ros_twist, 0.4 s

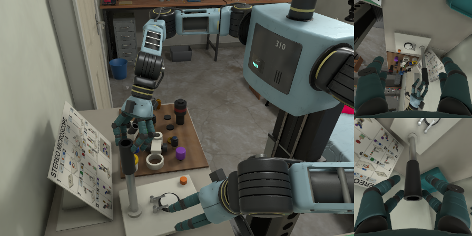R 540 -2 314, 38 33 -87, -64 77 1, 48, tips 18 -32 131, 19 32 131, -19 25 131, -19 -25 131. L 444 275 347, 6 -54 -84, 99 12 0, 112, tips 19 66 131, 19 -66 131, -19 -66 131, -19 66 131. Base. Camera 623 567 811, -29 -75 -59, -93 36 1

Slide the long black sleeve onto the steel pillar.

right_twist: {linear: {x: -0.002, y: 0.000, z: -0.120}, angular: {x: 0.00, y: 0.00, z: 0.00}}
right_gripper: {position: 0.049}
right_thumb: {thumb_x: 0.000, thumb_y: 0.000, thumb_z: 0.000}
right_index: {index_x: 0.000, index_y: 0.000, index_z: 0.000}
right_middle: {middle_x: 0.000, middle_y: 0.000, middle_z: 0.000}
right_ring: {ring_x: 0.000, ring_y: 0.000, ring_z: 0.000}
left_twist: {linear: {x: 0.000, y: 0.000, z: 0.000}, angular: {x: 0.00, y: 0.00, z: 0.00}}
left_gripper: {position: 0.112}
left_thumb: {thumb_x: 0.000, thumb_y: 0.000, thumb_z: 0.000}
left_index: {index_x: 0.000, index_y: 0.000, index_z: 0.000}
left_middle: {middle_x: 0.000, middle_y: 0.000, middle_z: 0.000}
left_ring: {ring_x: 0.000, ring_y: 0.000, ring_z: 0.000}
cmd_vel: {linear: {x: 0.000, y: 0.000}, angular: {z: 0.000}}
